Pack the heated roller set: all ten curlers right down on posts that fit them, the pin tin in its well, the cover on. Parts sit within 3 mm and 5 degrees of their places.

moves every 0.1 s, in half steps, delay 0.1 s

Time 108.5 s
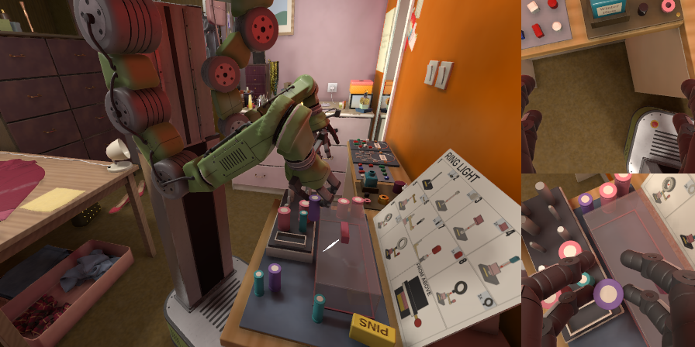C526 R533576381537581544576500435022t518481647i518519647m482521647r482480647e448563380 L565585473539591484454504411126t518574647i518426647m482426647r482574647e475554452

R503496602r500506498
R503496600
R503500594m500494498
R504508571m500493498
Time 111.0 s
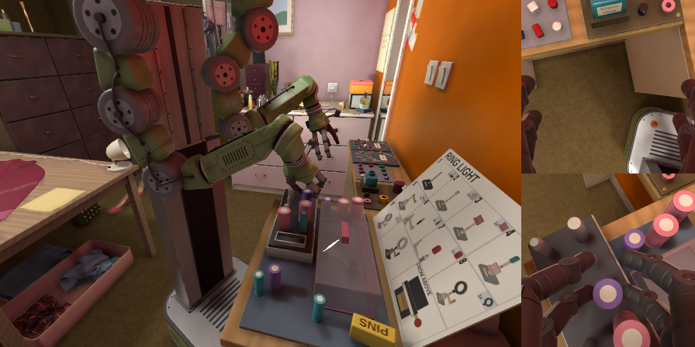C526 R535592409537581545576501436022t518481647i518519647m482520647r482480647e438566386 L565585473539591484454504411126t518574647i518426647m482426647r482574647e475554452

R498504500t500490500i500510500m500504498r500497498
Rm500505498r500496498
Ri500504500m500505499r500495499
Rm500506501r500494501
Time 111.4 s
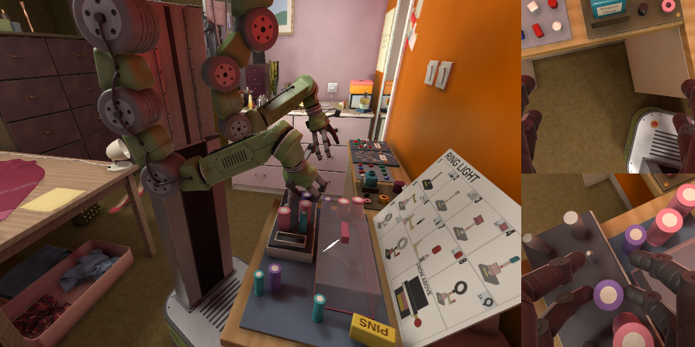C526 R535595409537581545576501435041t518471647i518528647m482524645r482477645e438566386 L565585473539591484454504411126t518574647i518426647m482426647r482574647e475554452

hold
hold
R498482499r500498501
R496466493t500504500i500497500m500498501r500502501
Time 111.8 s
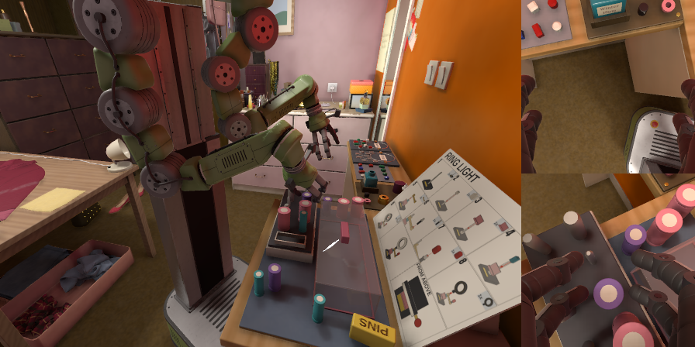C526 R535594409537581545576501435042t518471647i518529647m482528646r482472646e438566386 L565585473539591484454504411126t518574647i518426647m482426647r482574647e475554452

R493466463497500503500t500505500i500495500m500496501r500505501
R491474430493502506500r500505500e521500493
R488488410490502509500t500508498i500489497m500489497r500511497e524500488
R486500403487502514500t500501500i500499500m500498500r500501500e527496485
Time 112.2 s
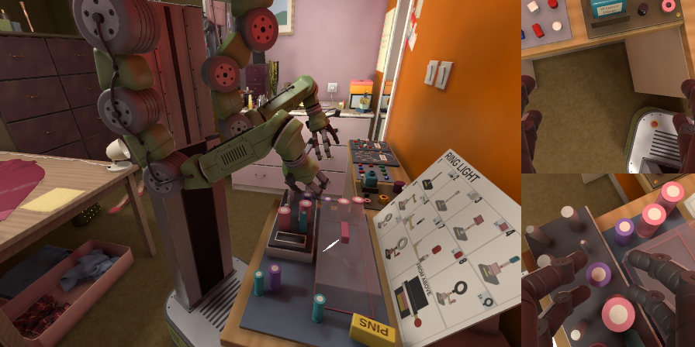C526 R533588401536583543576501435034t518475647i518525647m482526647r482475647e440566385 L565585473539591484454504411126t518574647i518426647m482426647r482574647e475554452

R487504402486502516500r500499500e530492482
R488504404483504515500e532490480
R486504404483504515500t500499500m500502500e531492478
R486504403484504517500
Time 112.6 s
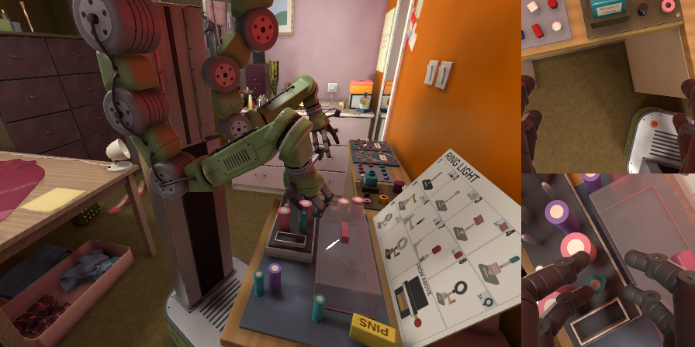C526 R530589377527591532574501433031t518477647i518523647m482523647r482477646e448564380 L565585473539591484454504412126t518574647i518426647m482426647r482574647e475554452

R486506403484504517500
R486504403481504515500
R486504404481504515500
R486504404483502515500e524474473 Le500502500
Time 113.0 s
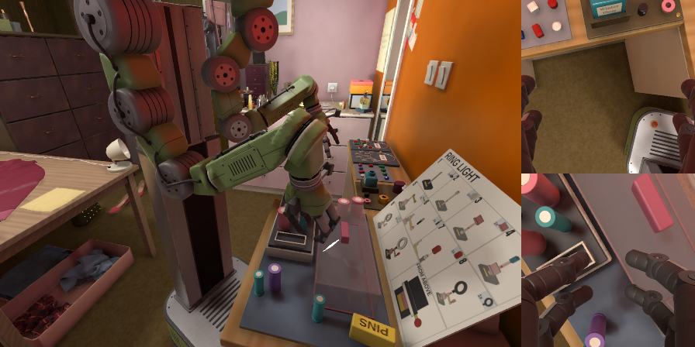C526 R527590355517596520572502431031t518476647i518524647m482524646r482477646e455561374 L565585473539591484454504411126t518574647i518426647m482426647r482574647e475554452

R486504404483502515500
R487504406483504513500
R485512409483504513500
R487520417483504513500
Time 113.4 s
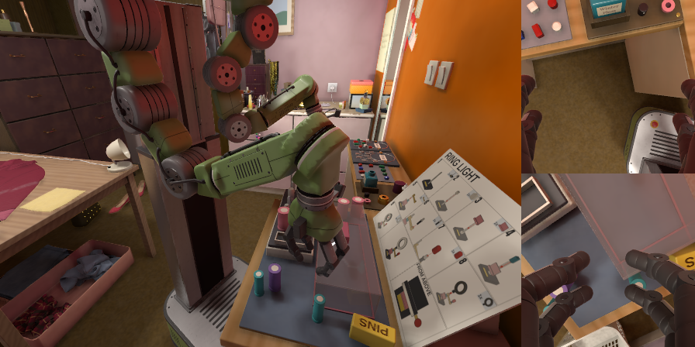C526 R524592334507599509571501429031t518476647i518524647m482524646r482477646e460557367 L565585473539591484454504411126t518574647i518426647m482426647r482574647e475554452

R492528444486502510500
R496530474489502507500
R496518491
R498504499496500501500
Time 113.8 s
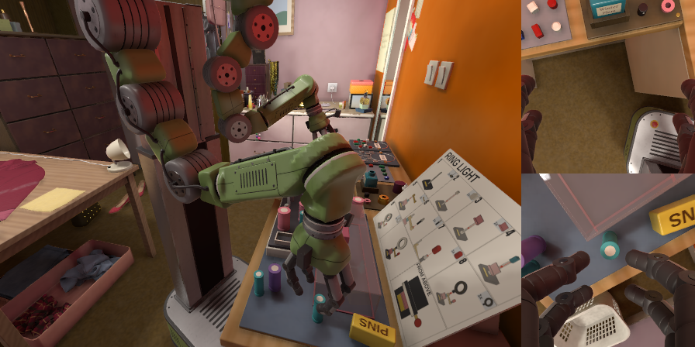C526 R522598323500600501569500428031t518476647i518524647m482524646r482477646e462557365 L565585473539591484454504411126t518574647i518426647m482426647r482574647e475554452

R499500502
hold
hold
hold
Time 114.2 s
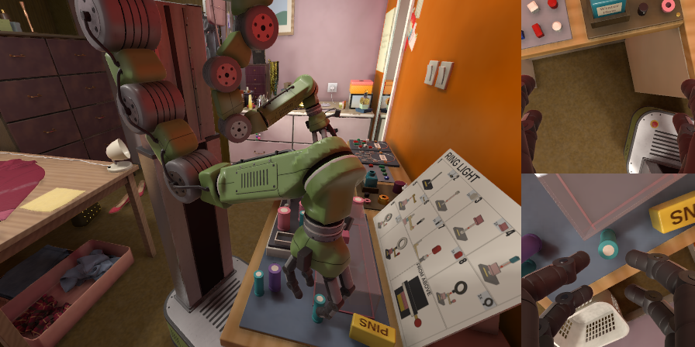C526 R522598323500600500569500428031t518476647i518524647m482524646r482477646e462557366 L565585473539591484454504411126t518574647i518426647m482426647r482574647e475554452

R498516500
R498534500
R500536502
R500530502500500500500
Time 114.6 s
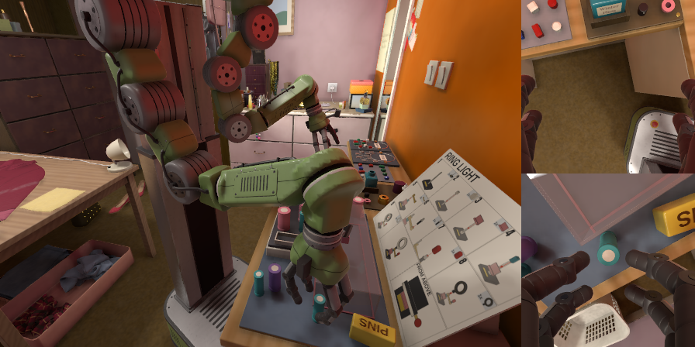C526 R522603323500600500569500428031t518476647i518524647m482524646r482477646e461558366 L565585473539591484454504411126t518574647i518426647m482426647r482574647e475554452

R498516500
R498504500
hold
Rt500503500i500497500m500497500r500503500
Rt500505500i500495500m500495500r500505500
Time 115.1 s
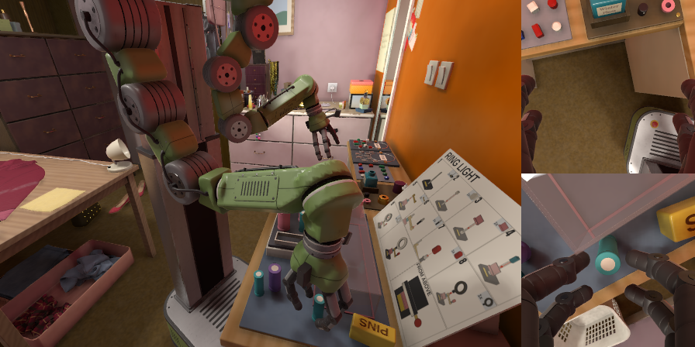C526 R523606323500600500569500428031t518476647i518524647m482524646r482477646e461558366 L565585473539591484454504411126t518574647i518426647m482426647r482574647e475554452

Rt500505500i500495500
Rt500505500i500495500m500495500r500505500
Rt500503499i500495499m500495499r500505499
Rt500512495i500482493m500483493r500517493
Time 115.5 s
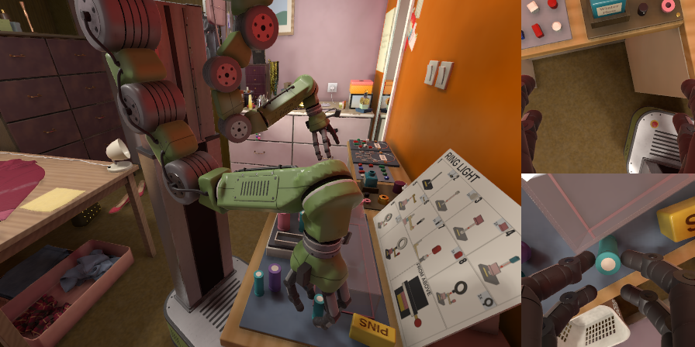C526 R523606323500600500569500428020t518482647i518519647m482518646r482482646e461558366 L565585473539591484454504411126t518574647i518426647m482426647r482574647e475554452

R498496500t500519491i500472486m500474487r500526487
R498480500i500474488m500479490r500521490
R498460500t500517493i500477490m500488495r500512495
R499432502500502500500t500515495i500480492m500491497r500509497
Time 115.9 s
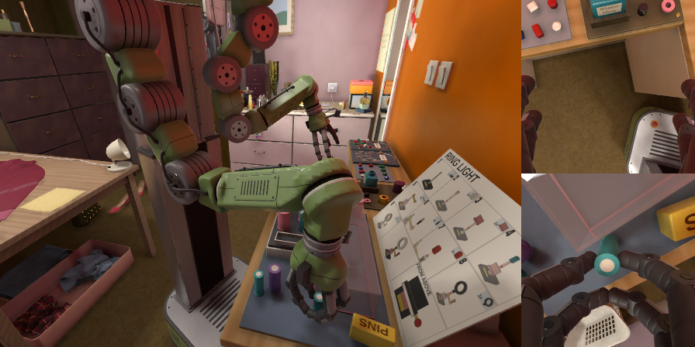C526 R522605323500600500569500428016t518484646i518516645m482506641r482495641e461558366 L565585473539591484454504411126t518574647i518426647m482426647r482574647e475554452

R499414504t500513495i500481493m500493497r500507497
R497418513500506500500t500511496i500484494m500495498r500505498
R496430524500508500500t500508497i500488496m500499500r500501500
R495440536502510501500t500506498i500491497m500502501r500498501
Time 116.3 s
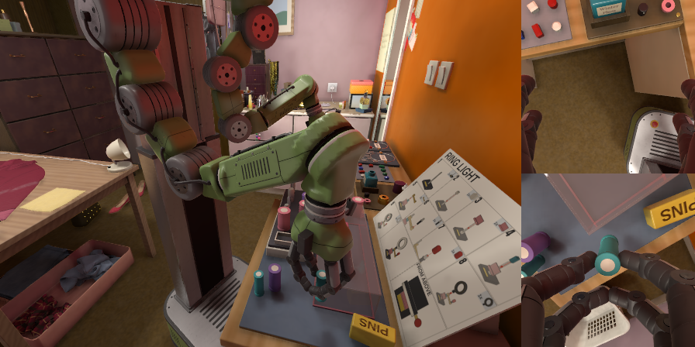C526 R522587325501600499567499426016t518484646i518516646m482506642r482494642e462551366 L565585473539591484454504411126t518574647i518426647m482426647r482574647e475554452

R492450560502514501500t500505499i500493498m500504502r500496502
R492460582500516500500t500504499i500495499m500505502r500495502
R491478595500516500500t500503499i500497499m500505502r500495502
R490494599500516500500i500497499m500505501r500495501
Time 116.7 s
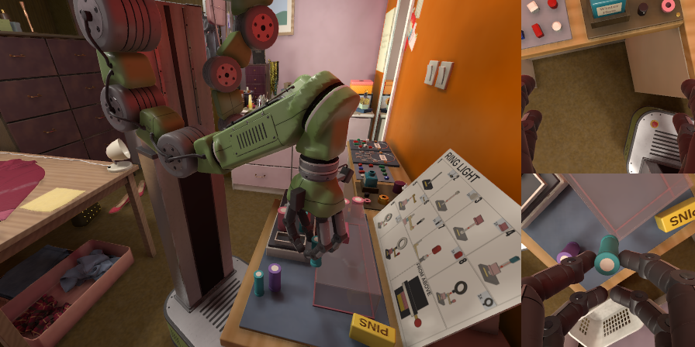C526 R521578337500600500560500420018t518483647i518517646m482510644r482491644e458543372 L565585473539591484454504411126t518574647i518426647m482426647r482574647e475554452

R490502599500516500500t500502499i500498499m500504501r500496501
R493504601502516500500
R493504601502516500500i500496499
R491504601502516500500t500505498i500492498m500497499r500503499
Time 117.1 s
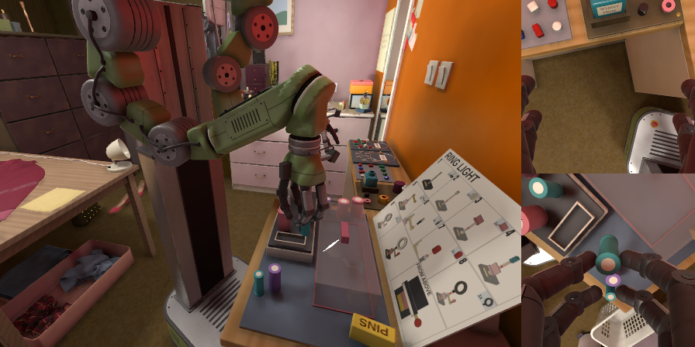C526 R519578361500600499548500413019t518483647i518518647m482515646r482486646e449542382 L565585473539591484454504411126t518574647i518426647m482426647r482574647e475554452

R490504599502516500500t500507498i500490497m500494498r500506498
R490504599502516500500t500507497i500490496m500493497r500507497
R491504601502516500500t500508497m500495498r500505498
R491504601502516500500t500506498i500492497m500499500r500501500e483468513 Le500502500
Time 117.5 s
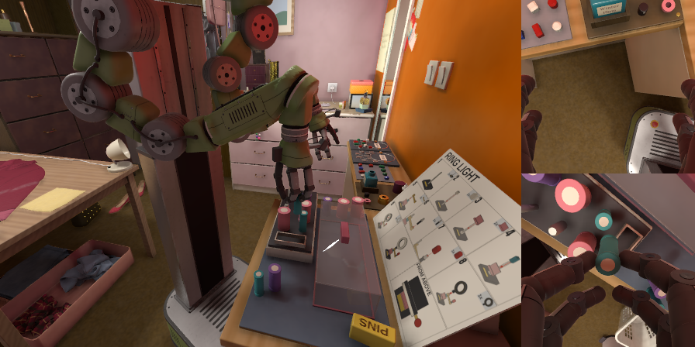C526 R517579384500600499537499407017t518484646i518517646m482509643r482491643e443540386 L565585473539591484454504411126t518574647i518426647m482426647r482574647e475554452

R492504599502516500500i500493498m500502501r500498501e490474511
R493504593502516500500t500505498
R493502572502512500500t500504499i500494499m500503501r500497501
R496500549502508500500i500495499m500503501r500497501
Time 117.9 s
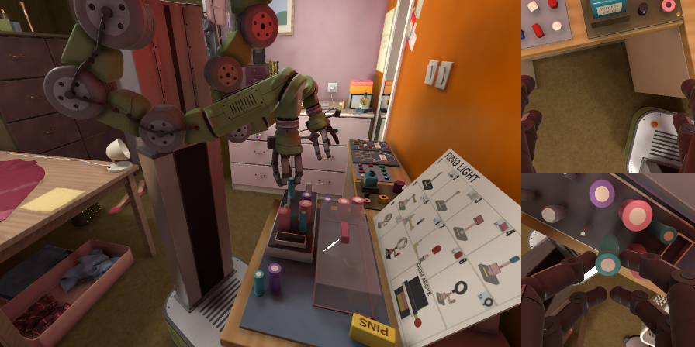C526 R515580404500600499526499403018t518484646i518517646m482510644r482491644e443536389 L565585473539591484454504411126t518574647i518426647m482426647r482574647e475555452

R498500523
Rt500503499m500502501r500498501
Ri500496499m500502501r500498501
Rt500502499m500502501r500498501
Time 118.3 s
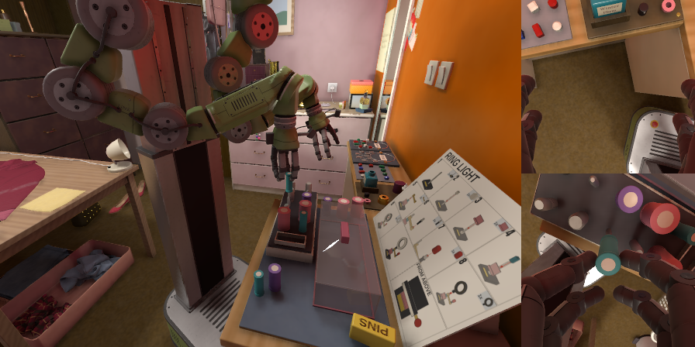C526 R515580409500600500524500403018t518483647i518518647m482513645r482488645e443535389 L565585473539591484454504411126t518574647i518426647m482426647r482574647e475555452

R498502499i500497499m500502501r500498501
R500510498
R500520500r500499500
R500526500t500503499i500495498m500499499r500501499
